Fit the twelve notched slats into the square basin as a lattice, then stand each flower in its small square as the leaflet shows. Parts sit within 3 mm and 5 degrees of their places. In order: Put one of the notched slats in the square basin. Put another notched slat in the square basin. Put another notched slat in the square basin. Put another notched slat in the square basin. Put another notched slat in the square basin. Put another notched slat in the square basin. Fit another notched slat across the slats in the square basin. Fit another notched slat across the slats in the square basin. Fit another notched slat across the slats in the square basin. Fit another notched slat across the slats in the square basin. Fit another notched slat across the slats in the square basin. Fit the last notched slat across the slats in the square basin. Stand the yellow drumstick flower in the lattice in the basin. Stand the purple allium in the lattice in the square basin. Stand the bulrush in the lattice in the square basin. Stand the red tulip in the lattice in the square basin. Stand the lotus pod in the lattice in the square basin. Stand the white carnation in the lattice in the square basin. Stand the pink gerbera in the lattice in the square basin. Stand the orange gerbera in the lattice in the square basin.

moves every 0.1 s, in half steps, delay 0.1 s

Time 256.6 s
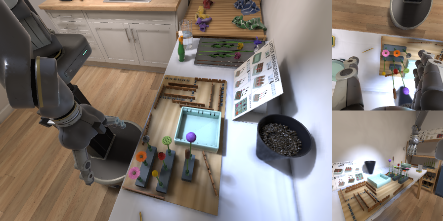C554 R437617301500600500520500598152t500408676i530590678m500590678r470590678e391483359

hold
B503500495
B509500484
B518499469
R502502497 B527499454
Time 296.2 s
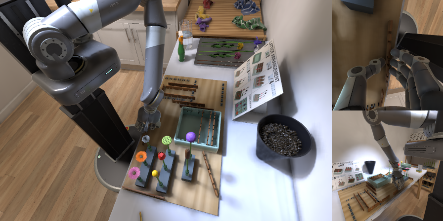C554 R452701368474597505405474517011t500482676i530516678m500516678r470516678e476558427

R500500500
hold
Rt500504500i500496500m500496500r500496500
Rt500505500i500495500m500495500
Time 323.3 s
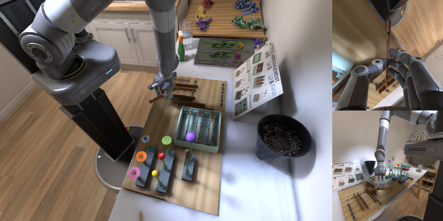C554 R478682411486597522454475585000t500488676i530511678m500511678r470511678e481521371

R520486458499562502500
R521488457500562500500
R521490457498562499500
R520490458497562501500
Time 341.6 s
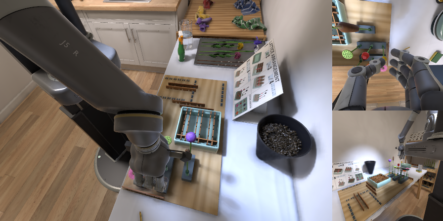C554 R477636284498600492474492404011t500482676i530516678m500516678r470516678e419493317

R463538403515500495500e428574406
R462552419515500495500e427588407
R462570440517500494500
R466586475519500495500e444598429
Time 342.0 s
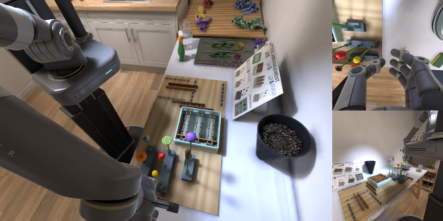C554 R467647262502600507475507404011t500482676i530516678m500516678r470516678e402514293

R471596510519500495500e436608436
R476596539517500494500e435606449
R483592552515500495500e456588464
R487590557514500497500
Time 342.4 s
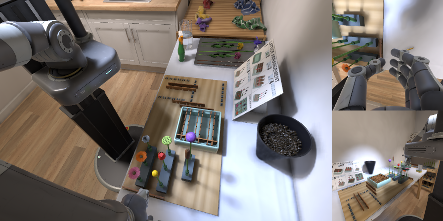C554 R461668265506597522475522406011t500482676i530517678m500516678r470516678e390537281

R489592557514500497500
R493586547509500496500
R496578537
R501558526
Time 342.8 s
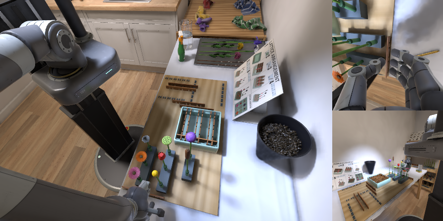C554 R459685276507595530476531408011t500482676i530517678m500516678r470516678e389549278

R502538515
R501518505
hold
R499500502
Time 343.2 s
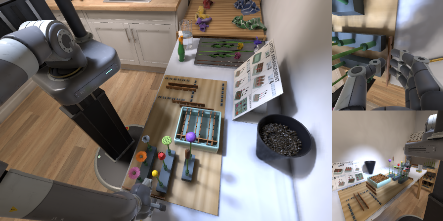C554 R459695280508595530476531408011t500482676i530517678m500516678r470516678e391555277

hold
R500500500
hold
R500502500
R499508502
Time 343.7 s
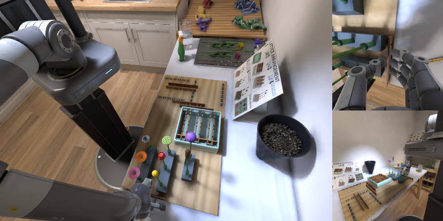C554 R459695280508595530476531408011t500482676i530517678m500516678r470516678e391555277

R498518503
R497522501
R497522498
R498520496
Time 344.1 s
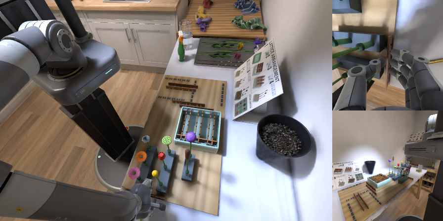C554 R459698280508595530476531408011t500482676i530517678m500516678r470516678e392557277

R498516492500500500500
R499508495
hold
R500500500
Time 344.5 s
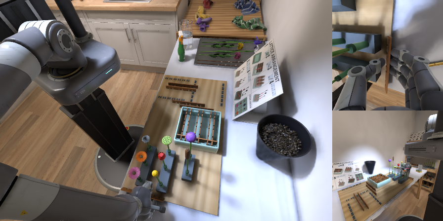C554 R458702279508595530476531408011t500482676i530517678m500516678r470516678e392561276

hold
Rt500503500i500497500m500497500r500497500
Rt500505500i500496500m500495500r500496500
Ri500496500r500496500
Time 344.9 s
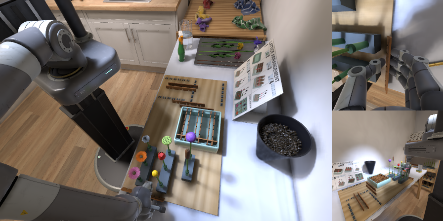C554 R458702279508595530476531408009t500483676i530516678m500515678r470515678e392561276

Rt500505500i500495500m500495500r500496500
Rt500505500i500495500m500495500r500496500
Rt500500499i500495500m500499500r500495500
Rt500503499i500500499m500499500r500499500
